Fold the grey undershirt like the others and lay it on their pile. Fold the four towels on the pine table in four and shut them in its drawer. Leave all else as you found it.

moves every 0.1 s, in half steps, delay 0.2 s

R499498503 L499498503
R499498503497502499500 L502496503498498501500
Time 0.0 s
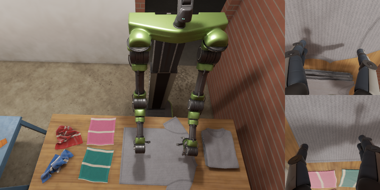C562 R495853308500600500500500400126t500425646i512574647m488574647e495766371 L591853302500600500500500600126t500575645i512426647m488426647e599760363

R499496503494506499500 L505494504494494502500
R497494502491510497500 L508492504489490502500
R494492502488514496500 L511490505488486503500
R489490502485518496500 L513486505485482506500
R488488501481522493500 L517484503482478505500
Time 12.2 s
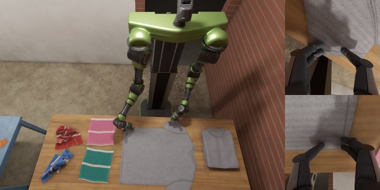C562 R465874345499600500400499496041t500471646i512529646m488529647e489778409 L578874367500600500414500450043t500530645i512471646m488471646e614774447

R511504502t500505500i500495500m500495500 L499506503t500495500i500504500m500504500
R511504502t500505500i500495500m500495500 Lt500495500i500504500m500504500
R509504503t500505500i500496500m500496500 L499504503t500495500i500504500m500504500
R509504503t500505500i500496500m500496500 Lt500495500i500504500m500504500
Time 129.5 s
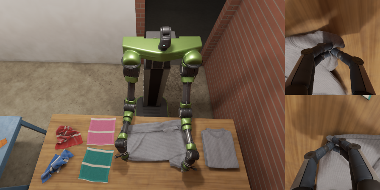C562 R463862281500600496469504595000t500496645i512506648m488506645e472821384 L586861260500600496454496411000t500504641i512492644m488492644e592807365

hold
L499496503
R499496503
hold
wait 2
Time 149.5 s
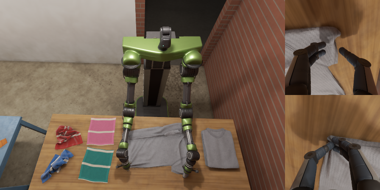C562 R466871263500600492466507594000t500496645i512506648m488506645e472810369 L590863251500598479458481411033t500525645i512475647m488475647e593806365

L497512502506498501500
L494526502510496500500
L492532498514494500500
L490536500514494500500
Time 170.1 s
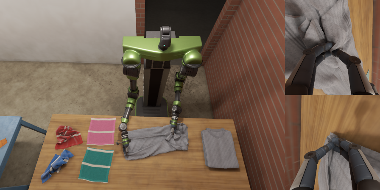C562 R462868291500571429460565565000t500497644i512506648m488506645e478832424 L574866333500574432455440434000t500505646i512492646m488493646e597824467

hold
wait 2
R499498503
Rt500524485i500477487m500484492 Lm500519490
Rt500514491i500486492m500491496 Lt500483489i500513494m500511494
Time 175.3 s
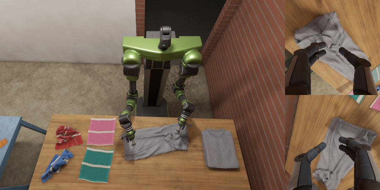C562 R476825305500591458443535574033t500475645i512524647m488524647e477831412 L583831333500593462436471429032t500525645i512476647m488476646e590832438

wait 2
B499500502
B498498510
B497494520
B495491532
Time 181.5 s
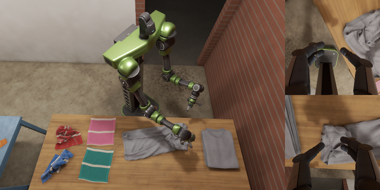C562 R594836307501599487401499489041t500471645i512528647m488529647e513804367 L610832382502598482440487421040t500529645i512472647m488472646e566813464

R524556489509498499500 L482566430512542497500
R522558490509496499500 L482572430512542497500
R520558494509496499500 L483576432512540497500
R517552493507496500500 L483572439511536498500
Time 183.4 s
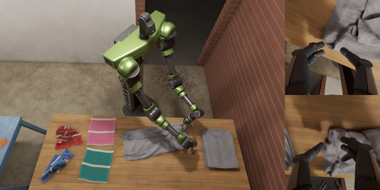C562 R604860303500600500401500484041t500471645i512528647m488529647e522795359 L604860354500600500407500464040t500529645i512472647m488472646e576797436

R498504501 L498504501
R497516502501500504500 L498516501499500503500
R497528502500500507500 L497528499499500506500
R498532501498500508500 L498534501500502507500
R499534503498500508500 L500536500499502506500
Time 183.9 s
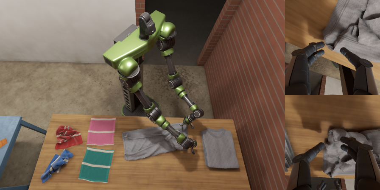C562 R603862303499600500401499484041t500471645i512528647m488529647e523794358 L603862354500600500407499463040t500529645i512472647m488472646e576797435

R498534504497500507500 L500536500499500506500
R498528504497500507500 L500536500499500506500
R497524502498500508500 L497536499497500507500
R498522501498500508500 L497534499497500507500
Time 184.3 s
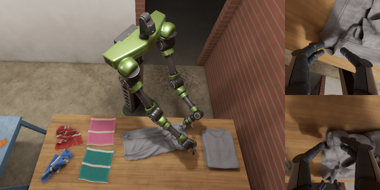C562 R603868303494600499401494484041t500471645i512528647m488529647e525792357 L603868354496600500407496464040t500529645i512472647m488472646e578795433

R498526501498500508500 L497536499499500506500
R498526504497500507500 L500530500
L498522501499500503500
L496516505
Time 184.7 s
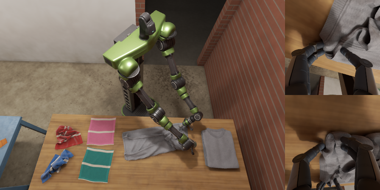C562 R603873303489599498402489484041t500471645i512528647m488529647e529788355 L603874353492600499407492464040t500529645i512473646m488472646e581791430

R497504502i500500499 L495510503i500497502
R497506499 L495506503m500498502
L496504505i500496502
R496506501t500498501 Lt500500501m500497502
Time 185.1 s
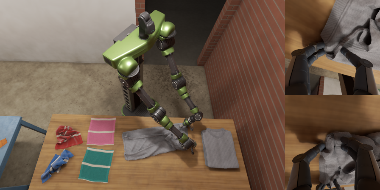C562 R603873303488599498402488484040t500471645i512528647m488529647e531785354 L604874353492600499407492464039t500530645i512474645m488473645e582789428

Rm500499499 Li500496502
Li500495503
Rt500497501 Li500495502
Lm500497501
Lm500497501
Rt500497501i500500501 Li500494502
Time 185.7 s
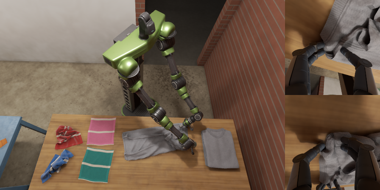C562 R603874303489599498402489484040t500472645i512529646m488528646e531786354 L604874353492600498407492464040t500529646i512473647m488472647e582790429

hold
Rt500504501i500496501m500496501 Lt500494499i500504500m500505500
R496504501i500495500 L498506504i500505500
Rt500505500i500494500m500496500 Lt500494500m500506500
Rt500506500i500494500m500494500 L495504503t500495500i500505500m500506500
Rt500506500i500494500m500494500 Lt500495500i500505500m500505500
Rt500505500i500494500 Lt500494500m500505500
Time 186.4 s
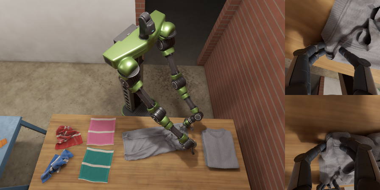C562 R604873303489599498402489484034t500474646i512525647m488525647e531786354 L604874353492600499407492464032t500525645i512476646m488475647e582790429

Rt500505500i500494500m500494500 Lt500494500i500504500m500505500
Rt500505500i500494500m500494500 L496504505t500494500i500504500m500505500
Rt500505500i500494500m500494500 Lt500494500i500505500m500505500
Rt500505500i500494500m500494500 L498506504t500496499m500505500
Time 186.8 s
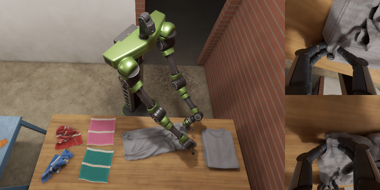C562 R603874303488599498402488484023t500480646i512521647m488520647e531786354 L603874353491600498407491464023t500520646i512479646m488481647e582790429

Rt500506499i500493499m500493499 Lt500499499i500505500m500506500
Rt500506500i500493499m500493499 Li500505500m500506500
R498504504t500506500i500493499m500493499 Li500505500m500506500
Rt500505500m500493499 Lt500499500i500505500m500506500
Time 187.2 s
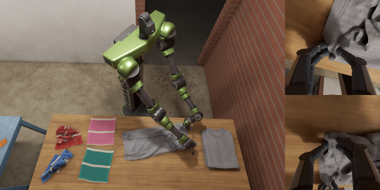C562 R603873303488599497402488484014t500485646i512517647m488516648e531785354 L603874353491600498407491464017t500518646i512482647m488486647e582789429

Rt500506499i500499499m500493499 Lt500499500i500505500m500506500
Rt500507499m500493499 Li500505500m500507499
Rm500498499 Li500506500m500507499
Rt500502499m500497499 L496504505m500506499
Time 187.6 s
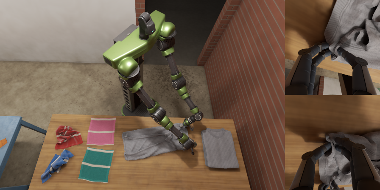C562 R603873303488599497402487484006t500490646i512514647m488512648e531785354 L604874353491600498407491464014t500519646i512484647m488492647e582790429

Rt500511494i500491497m500488495 Li500506500
Rt500520488i500483494m500480491 L496506505i500506499
Rt500526484i500478491m500475488 Li500506499
Li500507499
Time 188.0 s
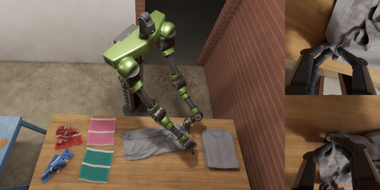C562 R603873303488599497402488484004t500493645i512514646m488513648e531785354 L604874353491600498407491464010t500520646i512488647m488497647e582790429

L498504504
Li500506499
Li500506499
R495506503 L496506505i500507499
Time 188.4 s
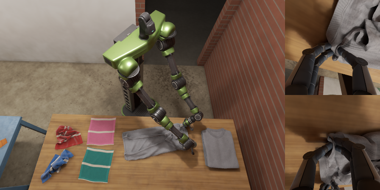C562 R603874303488599497402488484000t500494644i512512645m488511647e531785354 L604874353491600498407491464008t500520646i512492647m488497647e582790429

hold
R495504503 Li500505499
Lt500488496i500509496m500509496
Lt500478490i500516491m500517491
Lt500471485i500522487m500522487
Li500519489
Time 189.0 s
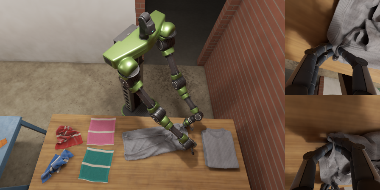C562 R603874303488599497402488484000t500494644i512512645m488511647e531786354 L604874353491600498407491464006t500520646i512495647m488498647e582790429

Lt500475487
hold
hold
L501506504
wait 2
R498506504 L499506506
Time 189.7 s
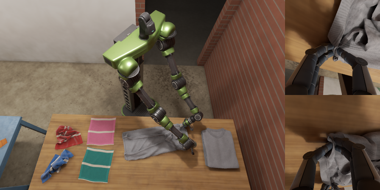C562 R603874303488599497402488484000t500494644i512512645m488511647e531786354 L603874353491600498407491464000t500516644i512499645m488500646e582789429

hold
hold
hold
R495504503
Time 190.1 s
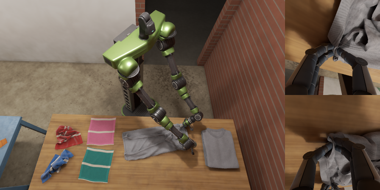C562 R603874303488599498402488484000t500494644i512512645m488511647e531785354 L603874353490600498407490464000t500516644i512499645m488500646e582789429

hold
hold
hold
hold
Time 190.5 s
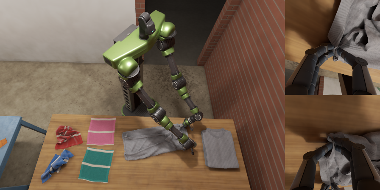C562 R603874303488599497402488484000t500494644i512512645m488511647e531785354 L603874353490600498407490464000t500516644i512499645m488500646e582789429

hold
R498506504
hold
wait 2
R495498503501500497500 L498500504501500497500
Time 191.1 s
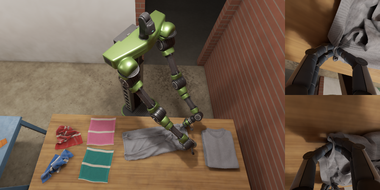C562 R603874303488599498402488484000t500494644i512512645m488511647e531785354 L603874353490600498407490464000t500516644i512499645m488500646e582789429

R494488502501500494500 L493490504499500496500
R491478501503500493500 L491478504500500493500
R488466501503502491500 L488466503499500491500t500476488
R486458500502502489500 L483456504500500490500
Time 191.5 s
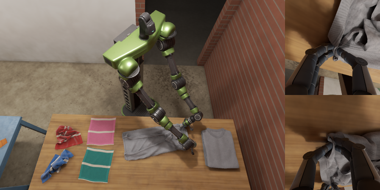C562 R603873303489599498402489484000t500494644i512512646m488511647e530787355 L603874353492600498407491464000t500516644i512499645m488500646e581790429

R483452500501500487500i500481491 L481450503498500489500
R482446498503500486500 L478444503497500488500
R479442495504500485500 L474440501497500488500
R478438496505500482500 L471438500495498486500
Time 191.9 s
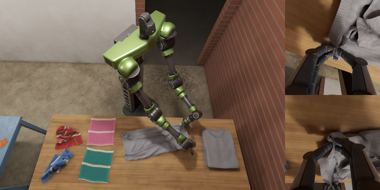C562 R601866302496600499401496484000t500494644i512512646m488510647e524793357 L601867353498600497407497464000t500516644i512499645m488500646e576797434

R472438495502500482500 L468438500493498486500
R468438495502498482500 L463438499490496485500
R465438495504498481500 L458438499490496485500
R462440494504498481500 L456440499490496485500
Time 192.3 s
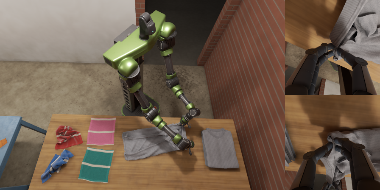C562 R597856301506600501401506484000t500494644i512512646m488510647e517799360 L596856352506600494407503463000t500515644i512499645m488500646e570802439

R462440494504500481500 L453442498490498485500
R461442493505500482500 L452442496490498485500
R458442492505500482500 L451444495492498484500
R457444493504498481500 L451444495490498485500
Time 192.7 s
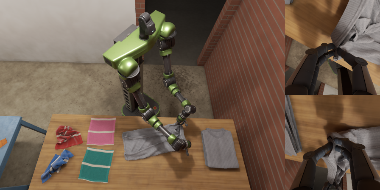C562 R591846300518598503403518484000t500494644i512512645m488510646e510803361 L589846352515598488408509461000t500515644i512499645m488500646e564806443

R455444494502498482500 L449446496490498485500
R455446494502498482500 L447446497490496485500
R457446493503500483500 L449444496490496485500
R458448495503500483500 L449446496491496487500
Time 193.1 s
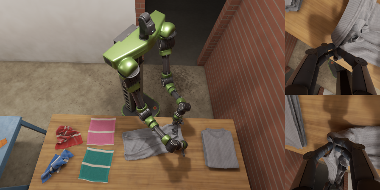C562 R584836298528596505406529484000t500494644i512511645m488510646e504805362 L581837350524596483410515459000t500515644i512499645m488500646e559808446

R457448493504500485500 L449448496492498488500
R455448494503500486500 L448450494494496487500
R453448495503500486500 L448450494494496487500
R453448495503500486500 L446450495494496487500
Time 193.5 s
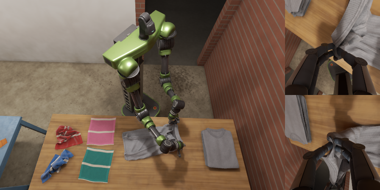C562 R577827297538592507409538484000t500494644i512511645m488510646e499807362 L572828349532592478412520456000t500515644i512499645m488500646e555808446

R452450494503500486500 L446450495493496490500
R452450494504500488500 L445450497493496490500
R451452495502500489500 L445452494493496490500
R449452493501500487500 L443452495492498488500
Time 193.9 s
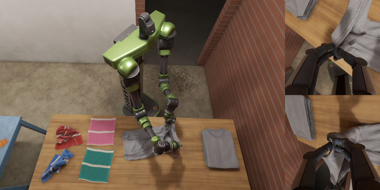C562 R569819295545589508412546485000t500494644i512511645m488510646e495808362 L563819348539589476415524453000t500515643i512499645m488500646e550808445

R448454494503500486500 L442452493492498488500
R448454494503500486500 L443454495492498488500
R449456496504500488500 L443456495495496489500
R453460495502498489500 L448460494496496491500
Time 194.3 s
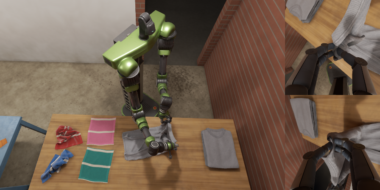C562 R561811294552585509416552486000t500494644i512511645m488510646e491808361 L554811346545585473417528451000t500515643i512499645m488500646e546807442

R458464495502498489500 L451464495494496492500
R463468496502500492500 L459470496494498492500
R466472496502500492500 L463474499496498493500
R471476500500500493500i500482492 L470478499497498495500
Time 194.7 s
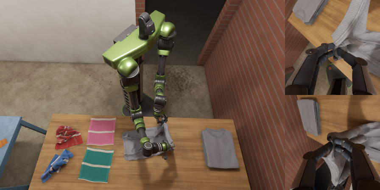C562 R553804293557581511420558486000t500494644i512511645m488510646e488808360 L545805345550582472420531448000t500515643i512499645m488500646e541805439

R476482500501500494500 L476482500497498495500
L484488501
R494494502
R499496503
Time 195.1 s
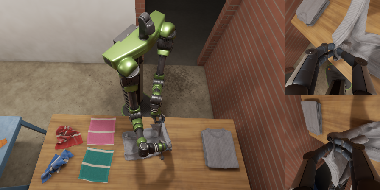C562 R548801292560579511422561487000t500494644i512511645m488510646e486808359 L540801344553579471422533447000t500515643i512499645m488500646e537804437

L499498503
hold
hold
hold
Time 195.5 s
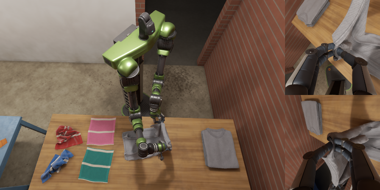C562 R548800292561579511422562487000t500494644i512511645m488510646e485807358 L540801344554579471422533447000t500515643i512499645m488500646e537803437

hold
hold
hold
hold
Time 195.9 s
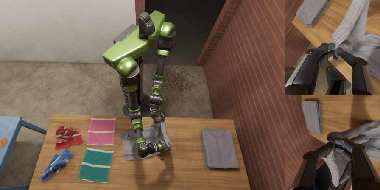C562 R548800292561579511422562487000t500494644i512511645m488510646e485807358 L539801344554579471422533447000t500515643i512499645m488500646e537803437

hold
hold
hold
hold
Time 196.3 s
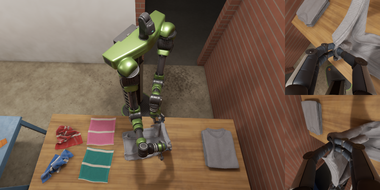C562 R548800292561579511422562487000t500494644i512511645m488510646e485807358 L539801344554579471422533447000t500515643i512499645m488500646e537803437

hold
hold
hold
hold
hold
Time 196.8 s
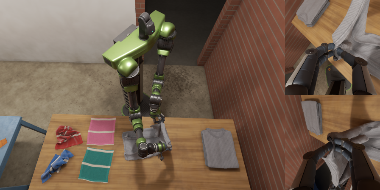C562 R548800292561579511422562487000t500494644i512511645m488510646e485807358 L539801344554579471422533447000t500515643i512499645m488500646e537803437

hold
hold
hold
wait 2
R502498503 L502498503 B499499500
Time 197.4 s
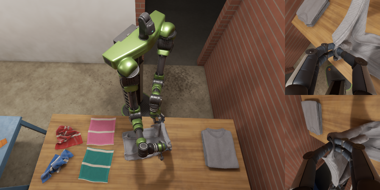C562 R548800292561579511422562487000t500494644i512511645m488510646e485807358 L539801344554579471422533447000t500515643i512499645m488500646e537803437

R505498504 L505498504 B498498500
R507498503 L507498503 B497498500
R507496503 L507498503 B497498500
R509496503 L509498503 B497497500
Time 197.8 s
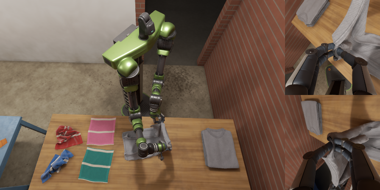C562 R548801292561579511422562487000t500494644i512511645m488510646e485807358 L539801344554579471422533447000t500515643i512499645m488500646e536803437

R512498504 L513498505 B496496500
R514500503 L517500503 B495496500
R514498503 L517500503 B495496500
R518496505 L517498503 B495495500
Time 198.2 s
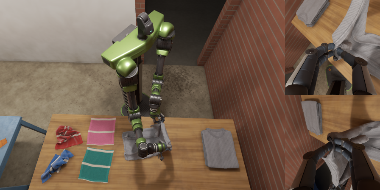C562 R548801292561579511422562487000t500494644i512511645m488510646e484807358 L539801344554579471422533447000t500515643i512499645m488500646e535804437

R519496504 L518498505 B494495500
R521498503 L519498504 B493495500
R521498503 L522498504 B492494500
R523498506 L524498503 B492493500
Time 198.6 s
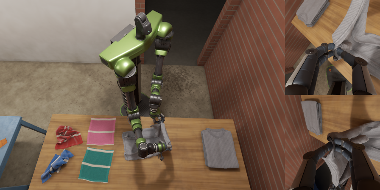C562 R548801292560579511422561487000t500494644i512511645m488510646e482807358 L539801344554579471422533447000t500515643i512499645m488500646e533804437

R525498505 L524498503 B492493500
R527498504 L526498502 B492493500
R528498503 L529498504 B491492500
R529498504 L532498505 B490492500
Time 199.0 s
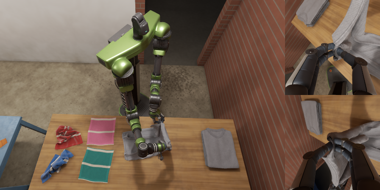C562 R548801292561579511422562487000t500494644i512511645m488510646e479807357 L539801344554579470422533447000t500515643i512499645m488500646e531804437

R529496504 L529498504 B490492500
R532496505499500498500 L531498503 B490491500
R534496504 L532498505 B489491500
R536498503 L536498503 B488490500
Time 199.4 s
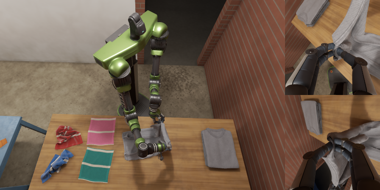C562 R547801292560579511422561487000t500494644i512511645m488510646e476806357 L539801344554579471422533447000t500515643i512499645m488500646e528804437

R534498504 L537498504 B488490500
R535496505 L537498504 B488490500
R537498504 L537498504 B488490500
R539498505 L539498505 B488490500
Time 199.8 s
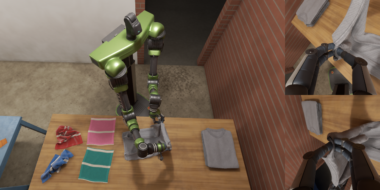C562 R547800292561579511423562487000t500494644i512511645m488510646e472805356 L539801344554579471422533447000t500515643i512499645m488500646e524804437

R541498504 L539498505 B488489500
R541498504 L541498504 B487489500
R541496504 L541498504 B486489500
R541498504 L541498504 B486489500
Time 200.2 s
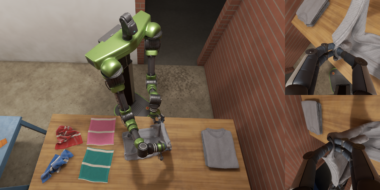C562 R548801292561579511423562487000t500494644i512511645m488510646e469804355 L539801344554579471422533447000t500515643i512499645m488500646e521804437

R541496506 L542498505 B486488500
R542496505 L544498504 B487488500
R544498504 L544498504 B486488500
R546498503 L544498504 B486489500
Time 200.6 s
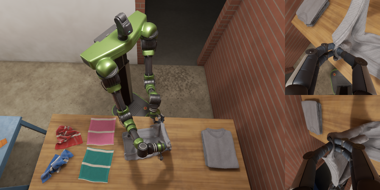C562 R547800292561579511423562487000t500494644i512511645m488510646e465803354 L539801344554579471422533447000t500515643i512499645m488500646e516804437

R544498504 L544498504 B486488500
R542496505 L544498504 B486488500
R544496504 L544498504 B486488500
R544498504 L544498504 B486488500
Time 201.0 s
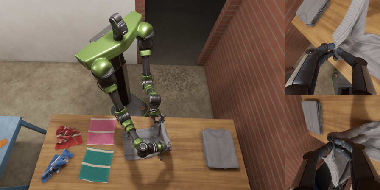C562 R547800292561579511423562487000t500494644i512511645m488510646e461801353 L539801344554579471422533447000t500515643i512499645m488500646e512804437

R544496504 L544498504 B486488500
R546498503 L546498503 B485488500
R544498504 L544498504 B486489500
R543498507 L542498505 B486488500
